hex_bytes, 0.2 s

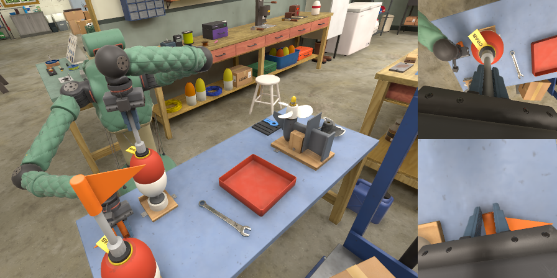R -376 757 483, 25 91 -32, -79 0 -61, 23. L -279 370 629, 0 100 0, 98 0 19, 15. Base. Camera 776, -5 57 82, 100 9 0

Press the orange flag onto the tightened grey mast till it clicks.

800800800800800800D9380D7FF803802801AA5BA1800800800
